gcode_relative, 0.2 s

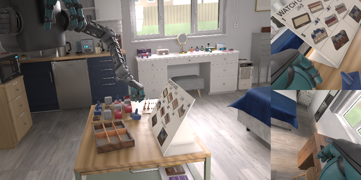R 598 -448 607, 0 0 -100, 100 0 0, 96, tips 15 -12 123, 21 106 124, 4 106 125, -13 107 122. L 429 347 111, 5 -3 -100, -100 4 -5, 13, tips 15 -32 124, 24 -61 126, 6 -61 125, -10 -41 65. Base. Camera 1032 -936 590, -42 87 -28, 91 41 -7

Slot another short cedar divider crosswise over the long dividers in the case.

T2 G91 G1 X2.3 Y45.3 Z-0.6 A0.3 B0.5 C5.4 S13.3
